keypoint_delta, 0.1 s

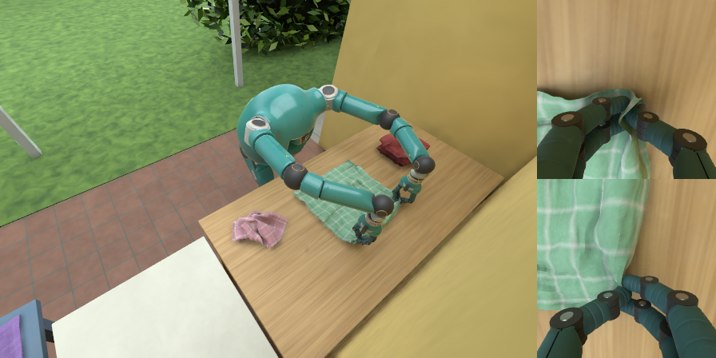R 389 914 467, 1 100 0, 65 -1 -76, 0, tips 0 -3 144, 12 4 147, -12 -3 145. L 633 947 685, 0 100 0, 62 -1 -78, 0, tips 0 7 145, 12 -5 146, -12 -5 146. Base. Camera 1763, 2 76 65, 100 -2 0

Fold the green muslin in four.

R500501500500500499500500499t500516491i500484492m500489494 L501504500499499501499499501t500482490i500514493m500514493 B500500500
